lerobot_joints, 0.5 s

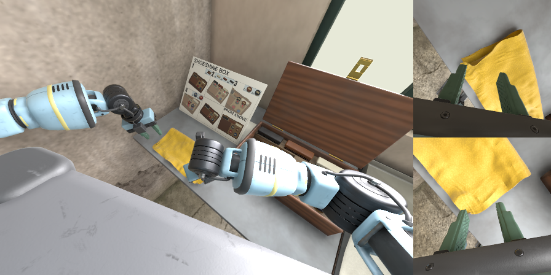R joints 86 -1 -88 99 -131 88 55, 391 124 71, 27 16 -95, 67 -74 7, 41. L joints 92 72 -86 107 -101 62 68, 482 382 78, 24 -15 -96, 50 -83 25, 46. Torso joints 452. Base. Head 20 50. Camera 159 26 562, 60 22 -77, 34 -94 0
{"right_j1.pos": 86.3, "right_j2.pos": -0.9, "right_j3.pos": -88.2, "right_j4.pos": 98.9, "right_j5.pos": -131.3, "right_j6.pos": 88.5, "right_j7.pos": 54.7, "right_grip.pos": 37, "left_j1.pos": 91.5, "left_j2.pos": 72.4, "left_j3.pos": -85.8, "left_j4.pos": 106.6, "left_j5.pos": -100.8, "left_j6.pos": 61.7, "left_j7.pos": 67.5, "left_grip.pos": 42, "t1.pos": 451.8, "forward.pos": 0.0, "left.pos": 0.0, "turn_left.pos": 0.0, "pan.pos": 20.0, "tilt.pos": 50.0}

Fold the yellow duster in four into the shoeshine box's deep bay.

{"right_j1.pos": 83.2, "right_j2.pos": -6.0, "right_j3.pos": -79.1, "right_j4.pos": 87.9, "right_j5.pos": -127.3, "right_j6.pos": 99.5, "right_j7.pos": 80.2, "right_grip.pos": 46, "left_j1.pos": 95.8, "left_j2.pos": 61.7, "left_j3.pos": -85.7, "left_j4.pos": 95.1, "left_j5.pos": -96.8, "left_j6.pos": 76.2, "left_j7.pos": 28.2, "left_grip.pos": 45, "t1.pos": 451.8, "forward.pos": -0.1, "left.pos": 0.0, "turn_left.pos": 0.0, "pan.pos": 20.0, "tilt.pos": 50.0}
